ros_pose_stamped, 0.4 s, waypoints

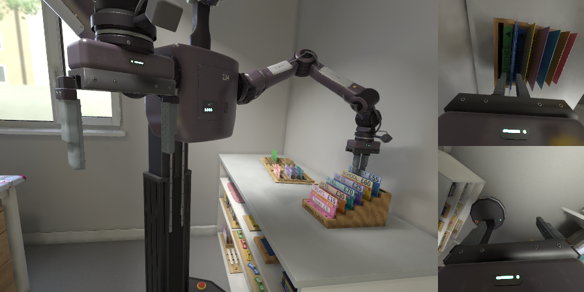R 319 -383 1134, 0 0 -100, 0 -100 0, 110. L 486 488 963, 0 0 -100, -67 -75 0, 20. Base. Camera 582 -519 1198, -63 76 -19, 76 64 4
right_pose: {position: {x: 0.3188, y: -0.3827, z: 1.1342}, orientation: {x: -1.000, y: 0.000, z: 0.001, w: 0.000}}
right_gripper: {position: 0.1100}
left_pose: {position: {x: 0.4863, y: 0.4882, z: 0.9626}, orientation: {x: -0.934, y: 0.357, z: 0.001, w: 0.001}}
left_gripper: {position: 0.0200}
base: {forward: 0.0000, left: 0.0000, turn_left: 0.000}

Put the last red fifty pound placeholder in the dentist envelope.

right_pose: {position: {x: 0.3188, y: -0.3830, z: 1.1341}, orientation: {x: -1.000, y: 0.000, z: 0.001, w: 0.000}}
left_pose: {position: {x: 0.4643, y: 0.4964, z: 0.9931}, orientation: {x: -0.934, y: 0.357, z: 0.000, w: 0.001}}
base: {forward: -0.0001, left: 0.0002, turn_left: 0.000}
